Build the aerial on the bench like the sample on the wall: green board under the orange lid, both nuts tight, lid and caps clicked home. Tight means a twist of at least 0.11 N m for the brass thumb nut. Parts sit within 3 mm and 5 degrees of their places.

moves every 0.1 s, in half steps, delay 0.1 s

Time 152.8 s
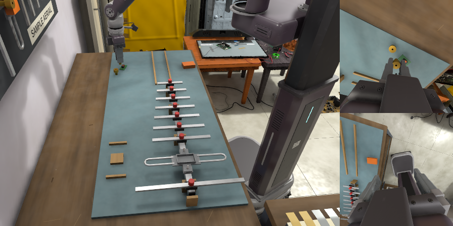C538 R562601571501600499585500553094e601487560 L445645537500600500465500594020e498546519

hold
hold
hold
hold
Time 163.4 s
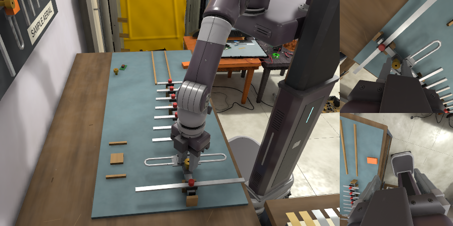C538 R562601570501600500585499553094e601487560 L515642376500600500422500562029e539541425

L502498504500376500500
L501498502499376498500
L501498502499376498500
L501498502499376498500
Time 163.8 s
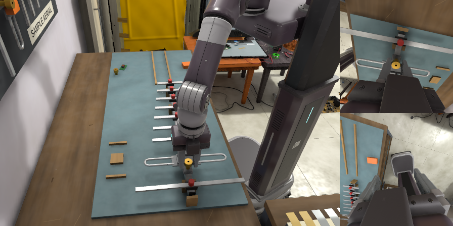C538 R562601570501600500585499553094e601487560 L515642376501600500402501478029e539542425

L501498502498374501500
L501498502498376501500
L501496502499376498500
L501496502499374498500
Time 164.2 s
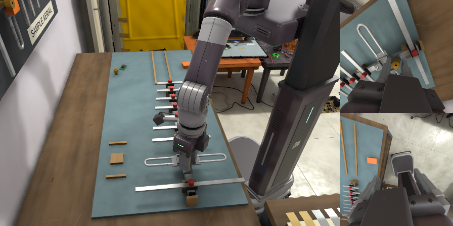C538 R562601570501600500585499553094e601487560 L515642376500600500456500410029e539542425

L501498502497374499500
L502498504498376501500
L502498504500376500500
L501498502500386500500
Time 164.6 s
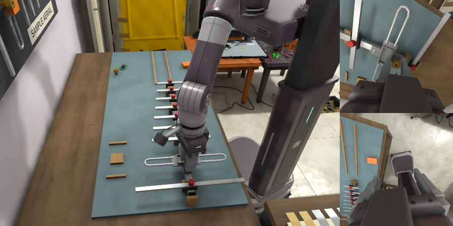C538 R562601570501600500585499553094e601487560 L515642376500600500543500410029e539541425

L501498502499426498500
L501496502499470498500
hold
L501498502
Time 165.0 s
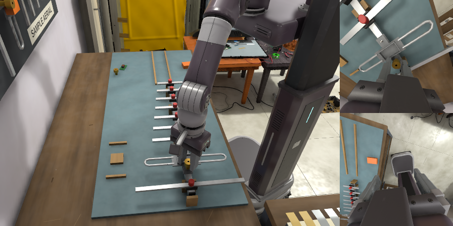C538 R562601570501600500585499553094e601487560 L515642376500600500578500437029e539542425

L501498502500510500471
L501498502501550502500
L501498502501596502500
L501498502501620502500
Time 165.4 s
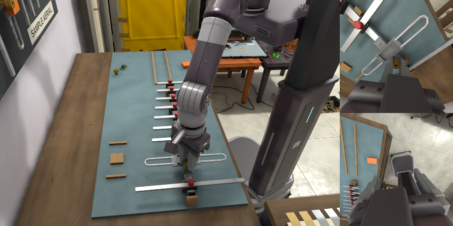C538 R562601570501600500585499553094e601487560 L515642376500600501561500421020e539542425

L501498502501624502500
L501498502501624502500
L501498502501624502500
L501498502501624502500
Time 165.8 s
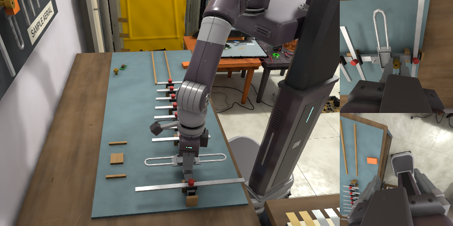C538 R562601571501600500585499553094e601487560 L515642376501600500477500403020e539542425

L501498502503626501500
L503498501503626501500
L503498501503624501500
L503498501501624502500
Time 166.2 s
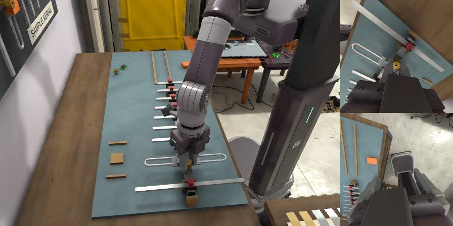C538 R562601570501600500585499553094e601487560 L515642376500600499409500458020e539542425

L502498504501624502500
L501498502502624499500
L501498502502626499500
L501498502500624500500
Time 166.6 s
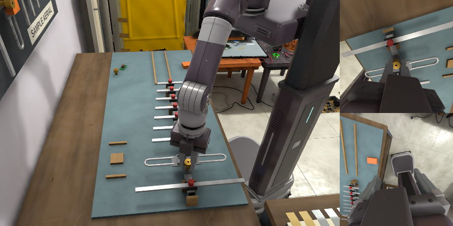C538 R562601570501600500585499553094e601487560 L515642376500600500410500544020e539542425

L502498504501624502500
L502498504501624502500
L502498504501624502500
L501498502500624500500
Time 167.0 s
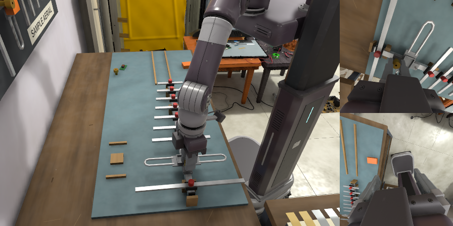C538 R562601570501600500585499553094e601487560 L515642376500600500479500598020e540541425

L499498503502624499500
L502498504503626501500
L502498504501626502500
L502498504501624502500
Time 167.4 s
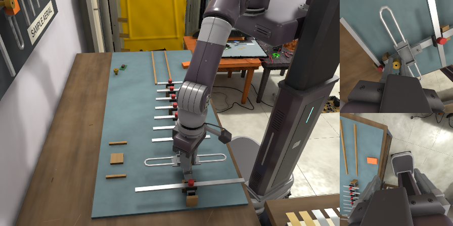C538 R562601570501600500585499553094e601487560 L515642376500600500564500577020e539542425

L502498504502624499500
L502498504503624501500
L502498504503610501510
L502498504501526502509
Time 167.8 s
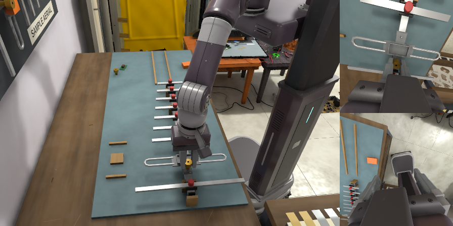C538 R562601570501600500585499553094e601487560 L515642376500600500600500500022e539542425

L501496502500434500500
L501496502499386498500
L501498502499374498500
L501498502499374498500
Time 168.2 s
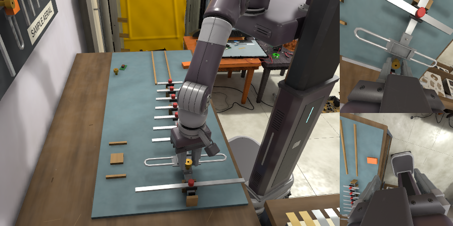C538 R562601570501600500585499553094e601487560 L515642376500600500591500542029e540542425

L501498502500376500500
L501496502500374500500
L501496502499376498500
L501498502499374498500
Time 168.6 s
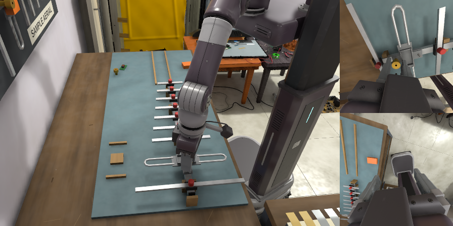C538 R562601570501600500585499553094e601487560 L515642376500600500523500597029e540542425

L501498502499376498500
L502498504500376500500
L501498502500376500500
L501498502499376498500
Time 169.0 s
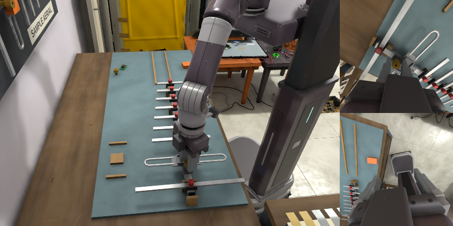C538 R562601570501600500585499553094e601487560 L515642376500600500439500579029e540542425

L501498502499376498500
L501496502497374499500
L502496504498376501500
L502498504500376500500
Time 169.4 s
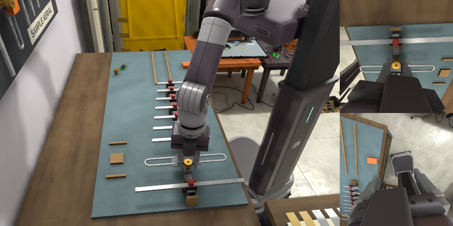C538 R562601570501600500585499553094e601487560 L515642376500600499400500501029e539542425

L501498502500376500500
L501498502499374498500
L501498502499376498500
L501498502500376500500
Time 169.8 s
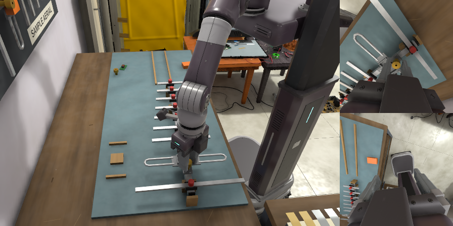C538 R562601570501600500585499553094e601487560 L515642376501600500437501423029e539542425

L501498502498376501500
L501498502497374499500
L502498504499376498500
L501496502499374498500
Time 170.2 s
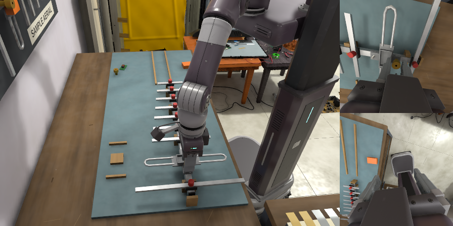C538 R562601570501600500585499553094e601487560 L515642376500600500520500402029e539542425

L501496502499382498500
L501498502498426501500
hold
L501498502500496500500
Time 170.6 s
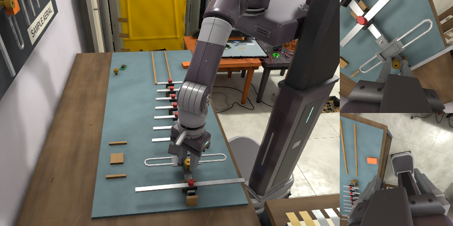C538 R562601570501600500585499553094e601487560 L515642376500600500577500436029e540542425

hold
hold
L501498502500550500471
L502498504500600500500
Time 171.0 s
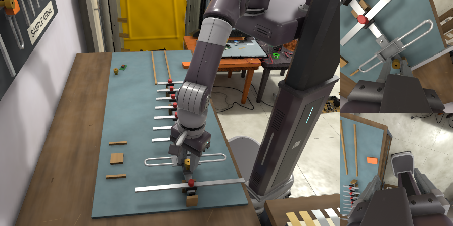C538 R562601570501600500585499553094e601487560 L515642376500600500575500434029e540542425

L502498504501622502500
L502498504501624502500
L501498502501624502500
L501498502501624502500
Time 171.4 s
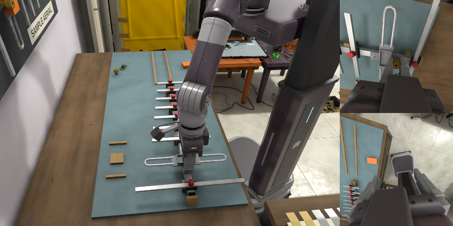C538 R562601570501600500585499553094e601487560 L515642376500600500498500400020e539542425

L501498502501622502500
L501498502503624501500
L501498502503624501500
L501498502503626501500
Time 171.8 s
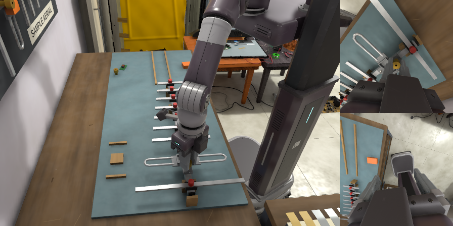C538 R562601570501600500585499553094e601487560 L515642376500600500421500439020e539542425

L502498504501624502500
L502498504501624502500
L501498502500624500500
L501498502502624499500
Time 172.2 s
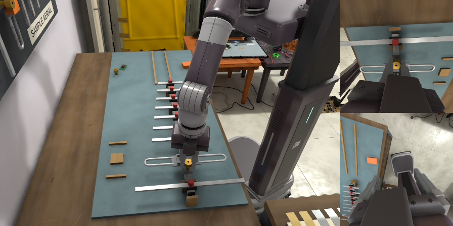C538 R562601570501600500585499553094e601487560 L515642376500600499403500524020e540541425

L501498502502624499500
L501498502501624502500
L501498502501624502500
L501498502501624502500
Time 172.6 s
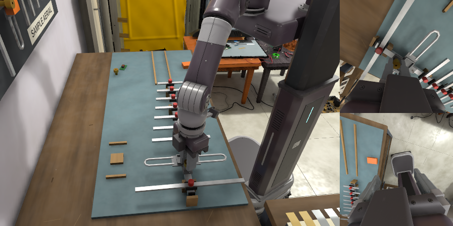C538 R562601570501600500585499553094e601487560 L515642376500600499458500591020e539542425

L501498502503624501500
L501498502503626501500
L502498504501626502500
L502498504501624502500
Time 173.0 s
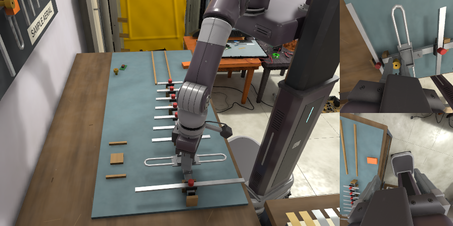C538 R562601570501600500585499553094e601487560 L515642376500600500544500590020e539542425

L502498504501624502500
L502498504500624500500
L502498504501624502500
L501498502503610501510
